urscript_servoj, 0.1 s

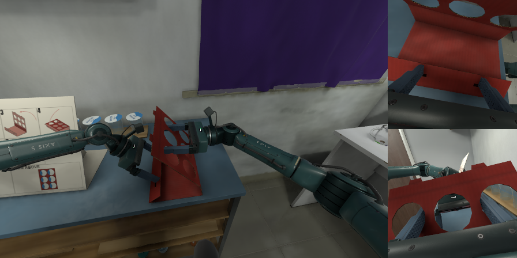R joints 61 19 -70 75 -27 51 -90, 472 114 908, -22 98 4, 98 22 0, 100. L joints 79 62 -94 106 -68 46 -48, 460 165 793, 15 -66 -74, -98 -21 -1, 110. Torso joints 263. Base. Camera 115 6 1207, 81 5 -59, 7 -100 0
servoj([1.0632, 0.3267, -1.2187, 1.3101, -0.4733, 0.8984, -1.5653]) # right
rq_move(23) # right
servoj([1.3853, 1.0907, -1.6356, 1.8550, -1.1837, 0.7971, -0.8451]) # left
rq_move(0) # left
set_torso([0.263])
set_base([0.000, 0.000, 0.0000])

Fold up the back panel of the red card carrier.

servoj([1.0483, 0.3280, -1.2155, 1.2947, -0.4712, 0.9138, -1.5816]) # right
rq_move(44) # right
servoj([1.4242, 1.1403, -1.6112, 1.8685, -1.1557, 0.8757, -0.8493]) # left
set_base([0.000, 0.000, 0.0001])
